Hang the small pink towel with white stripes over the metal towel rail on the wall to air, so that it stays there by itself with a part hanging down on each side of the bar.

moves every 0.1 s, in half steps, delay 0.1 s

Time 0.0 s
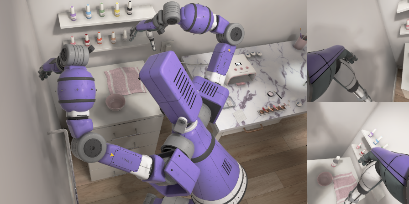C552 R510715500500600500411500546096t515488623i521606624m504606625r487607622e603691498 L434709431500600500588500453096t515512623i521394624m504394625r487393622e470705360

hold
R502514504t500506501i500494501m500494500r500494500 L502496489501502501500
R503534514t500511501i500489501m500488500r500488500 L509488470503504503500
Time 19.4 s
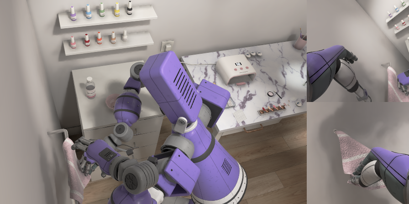C552 R461786374464587465427451453001t518537625i521553627m506553626r488547621e510742476 L475703349458589516564542435096t515512623i521394624m504394625r487393622e497735293

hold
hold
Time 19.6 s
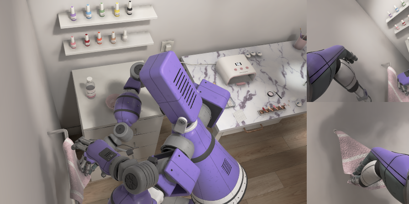C552 R461786374464587465427451453001t518537625i521553627m506553626r488547621e510742476 L475703349458589516564542435096t515512623i521394624m504394625r487393622e497735293

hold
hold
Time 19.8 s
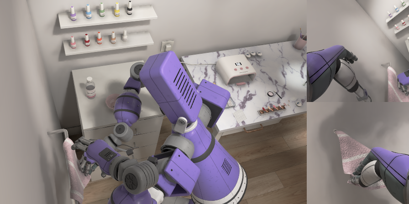C552 R461786374464587465427451453001t518537625i521553627m506553626r488547621e510742476 L475703349458589516564542435096t515512623i521394624m504394625r487393622e497735293

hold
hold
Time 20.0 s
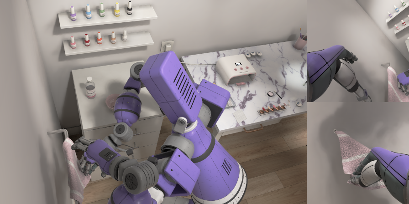C552 R461786374464587465427451453001t518537625i521553627m506553626r488547621e510742476 L475703349458589516564542435096t515512623i521394624m504394625r487393622e497735293

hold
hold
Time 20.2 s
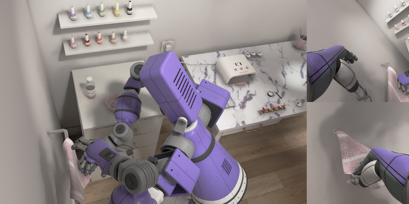C552 R461786374464587465427451453001t518537625i521553627m506553626r488547621e510742476 L475703349458589516564542435096t515512623i521394624m504394625r487393622e497735293

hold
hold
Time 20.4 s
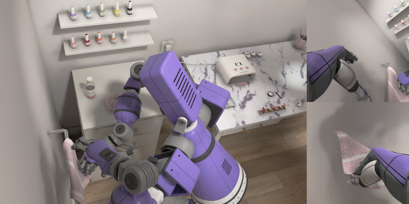C552 R461786374464587465427451453001t518537625i521553627m506553626r488547621e510742476 L475703349458589516564542435096t515512623i521394624m504394625r487393622e497735293

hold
Rt503541478i497472486m499488493r500501501
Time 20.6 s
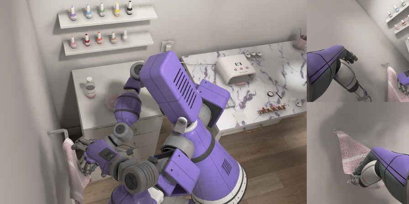C552 R461786374464587465427451453001t518537625i521553627m506553626r488547621e510742476 L475703349458589516564542435096t515512623i521394624m504394625r487393622e497735293

R501500501t500527488i499484493m499496496r499508501
Rt498502497i500505499m499509499r500514501
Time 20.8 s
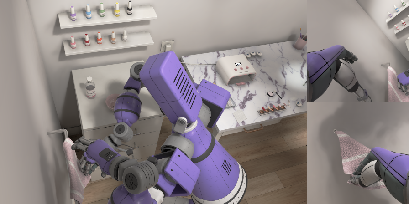C552 R461786374464587465427451453001t518537625i521553627m505553626r487547621e510742476 L475703349458589516564542435096t515512623i521394624m504394625r487393622e497735293

R501502501t497488500i498510499m500516500r500518501
R501502501t496485500i497516499m500515500r501511500
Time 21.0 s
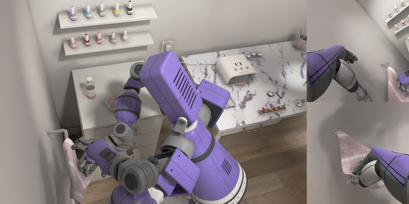C552 R461786374464587465427451453003t519537624i524555627m504556625r487554622e510742476 L475703349458589516564542435096t515512623i521394624m504394625r487393622e497735293

R501502501t498485500i498515498r500509499
R503502503t499495500i500507500m500503500r500505499
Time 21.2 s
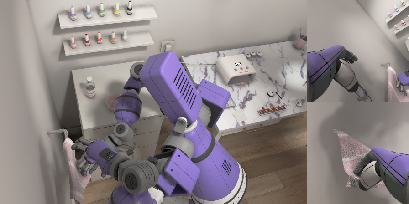C552 R462786374464587465427451453021t515529624i521563626m504567625r487565622e510743476 L475703349458589516564542435096t515512623i521394624m504394625r487393622e497735293

R504502501i500501500
R504502501t500502500m500499500
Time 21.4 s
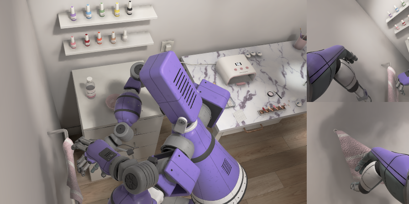C552 R462786374464587465427451453033t515523624i521571625m504571625r487568622e510743476 L475703349458589516564542435096t515512623i521394624m504394625r487393622e497735293

R504502501i500498500
R504504504
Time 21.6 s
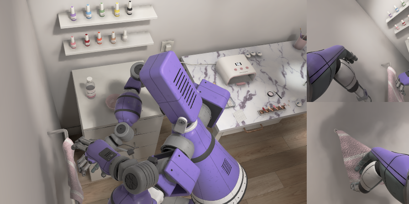C552 R462786374464587465427451453032t515524624i521570625m504570625r487569622e510743476 L475703349458589516564542435096t515512623i521394624m504394625r487393622e497735293

R504504504
hold
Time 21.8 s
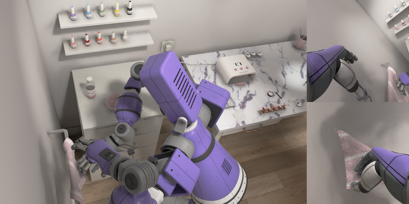C552 R463787375464587465427451453030t515524624i521569625m504570625r487569622e511743477 L475703349458589516564542435096t515512623i521394624m504394625r487393622e497735293

hold
hold
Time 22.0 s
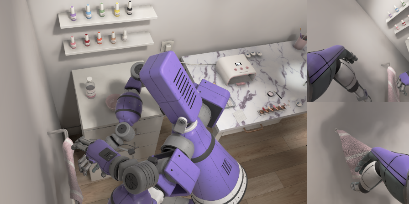C552 R463787375464587465427451453030t515524624i521569625m504570625r487569622e511744477 L475703349458589516564542435096t515512623i521394624m504394625r487393622e497735293

hold
hold
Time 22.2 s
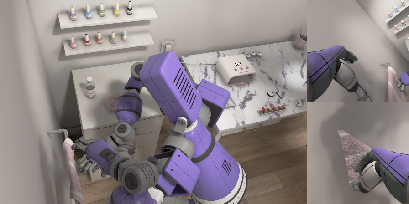C552 R463787375464587465427451453030t515524624i521569625m504570625r487569622e511744477 L475703349458589516564542435096t515512623i521394624m504394625r487393622e497735293

hold
hold
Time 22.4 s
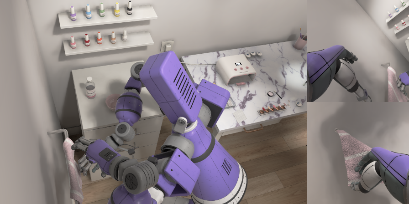C552 R463787375464587465427451453030t515524624i521569625m504570625r487569622e511744477 L475703349458589516564542435096t515512623i521394624m504394625r487393622e497735293

hold
hold
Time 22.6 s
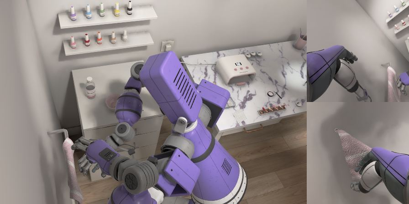C552 R463787375464587465427451453030t515524624i521569625m504570625r487569622e511744477 L475703349458589516564542435096t515512623i521394624m504394625r487393622e497735293

hold
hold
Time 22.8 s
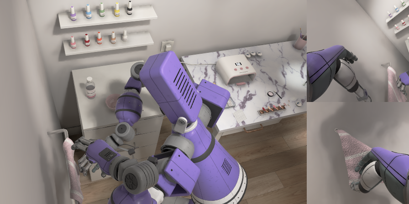C552 R463787375464587465427451453030t515524624i521569625m504570625r487569622e511744477 L475703349458589516564542435096t515512623i521394624m504394625r487393622e497735293

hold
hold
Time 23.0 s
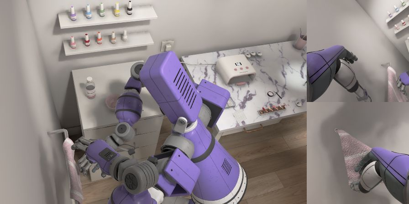C552 R463787375464587465427451453030t515524624i521569625m504570625r487569622e511744477 L475703349458589516564542435096t515512623i521394624m504394625r487393622e497735293

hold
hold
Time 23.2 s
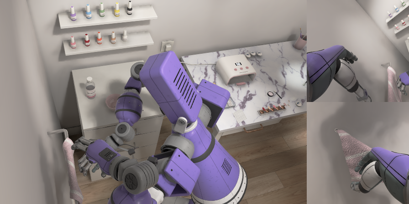C552 R463787375464587465427451453030t515524624i521569625m504570625r487569622e511744477 L475703349458589516564542435096t515512623i521394624m504394625r487393622e497735293

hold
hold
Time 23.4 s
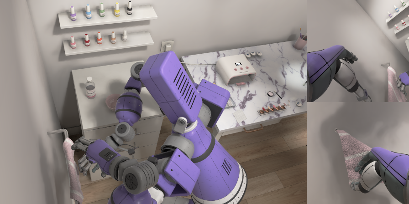C552 R463787375464587465427451453030t515524624i521569625m504570625r487569622e511744477 L475703349458589516564542435096t515512623i521394624m504394625r487393622e497735293

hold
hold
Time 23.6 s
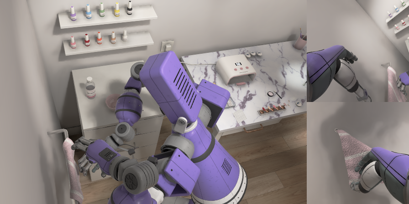C552 R463787375464587465427451453030t515524624i521569625m504570625r487569622e511744477 L475703349458589516564542435096t515512623i521394624m504394625r487393622e497735293

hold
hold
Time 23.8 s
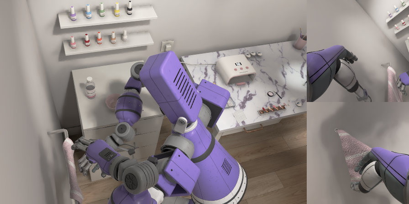C552 R463787375464587465427451453030t515524624i521569625m504570625r487569622e511744477 L475703349458589516564542435096t515512623i521394624m504394625r487393622e497735293

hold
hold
